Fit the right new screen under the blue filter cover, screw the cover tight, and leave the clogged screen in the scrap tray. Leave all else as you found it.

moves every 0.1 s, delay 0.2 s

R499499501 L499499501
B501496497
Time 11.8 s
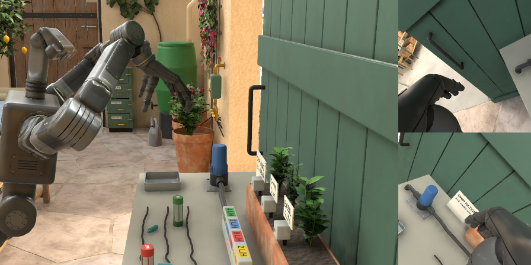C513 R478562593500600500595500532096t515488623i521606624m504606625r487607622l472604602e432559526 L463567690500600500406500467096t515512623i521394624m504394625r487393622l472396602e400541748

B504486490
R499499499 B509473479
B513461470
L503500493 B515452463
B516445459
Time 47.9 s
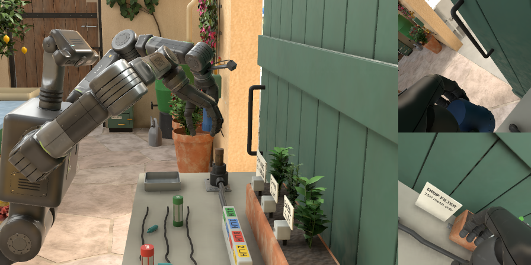C513 R505578592504600500600496499038t515520624i521573626m504574625r488574622l473576609e460536515 L510579671500600500473500404040t516481624i521426625m504426625r487432621l473430609e438527691

R514513555 L488501543500519500500e473531549
R514513555500502498500 L488500543500520500500
R514514554501502498500 L488501544500520500500e470534540
R513512551501503498500e507518556 L488499543500519500500e471536536
R512512545e510528549 L488501541500518500500e472535530
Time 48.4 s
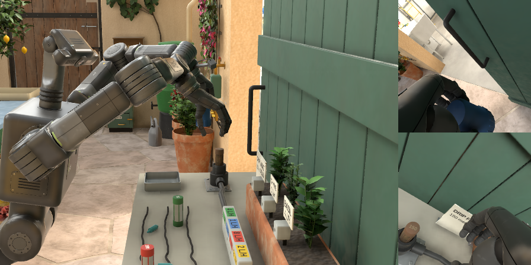C513 R513586620506600499600494495039t515520624i521573626m504574625r488574622l473576609e468537544 L505581693499600500443499418041t515481624i521426625m504426626r487432621l473430609e425541716

R508514530500501499500e511531533 L491500533500515500500t502479495e476526521
R504515514e510526516 L493500523501511500500
R501509502e506514506 L496498510501506500500
Re503507503
R498499498
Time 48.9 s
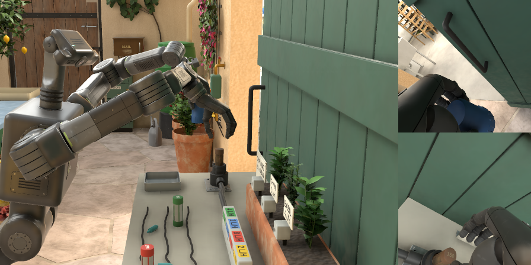C513 R518593640507600498599493492039t515520624i521573626m504574625r488574622l473576609e472549564 L500581712499600499422499437041t515481624i521426625m504426626r487432621l473430609e412554729

hold
hold
hold
hold
R498497498 L499497497
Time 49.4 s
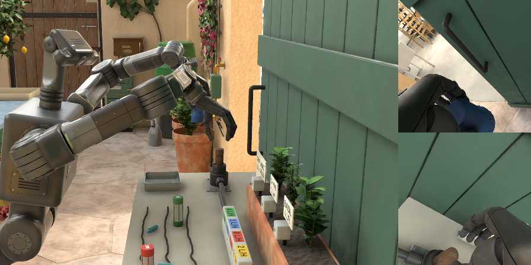C513 R518594640508600499599492492039t515520624i521573626m504574625r488574622l473576609e473550564 L500581712499600500421499439041t515481624i521426625m504426626r487432621l473430609e411555729

hold
hold
hold
R499506498e504509500
R499513498e507515501
R499522498501501500500e508518499
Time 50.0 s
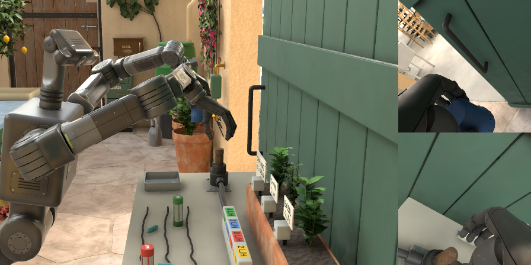C513 R518593640508600499599492492039t515520624i521573626m504574625r488574622l473576609e473550563 L500581712499600500421499439041t515481624i521426625m504426626r487432621l473430609e411555729

R500525498e507515499
R499525497e506516498
R499519497e506516501
R499509498e504512501
Re502507501
